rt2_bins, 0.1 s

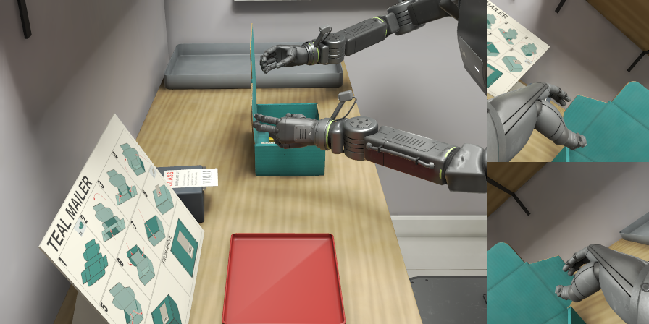R 584 -179 173, 47 87 -14, 88 -46 10, 27, tips 13 20 104, 18 59 105, 4 59 105, -10 60 103, -24 61 92. L 577 185 175, 49 -86 -15, -87 -48 -11, 64, tips 12 -1 104, 20 -78 105, 5 -77 105, -8 -34 55, -18 -32 50. Camera 570 1424 719, 5 -88 -46, -100 -5 -3

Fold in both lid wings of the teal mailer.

0 128 128 128 128 128 128 170 128 128 128 128 128 128 128 128 128 128 128 128 128 128 128 128 128 128 128 128 128 53 133 125 128 128 125 128 128 127 128 128 128 128 128 128 128
